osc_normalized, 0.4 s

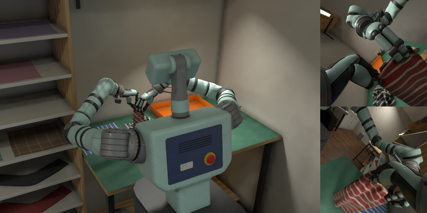R 469 -62 237, 0 21 -98, 0 98 21, 0, tips 13 46 103, 18 56 105, 4 57 105. L 550 -61 236, 3 -35 -93, -10 93 -36, 0, tips 13 -24 104, 18 -35 103, 4 -35 104. Base. Camera -886 624 1013, 78 -44 -44, -48 -87 2

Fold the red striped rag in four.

[0.001, 0.160, -0.108, -0.066, 0.001, 0.002, 1.00, 0.000, 0.000, 0.000, 0.000, 0.000, 0.000, 0.000, 0.000, 0.000, 0.001, 0.158, -0.107, 0.135, 0.015, 0.041, 1.00, 0.000, 0.000, 0.000, 0.000, 0.000, 0.000, 0.000, 0.000, 0.000, 0.000, 0.000, 0.000]
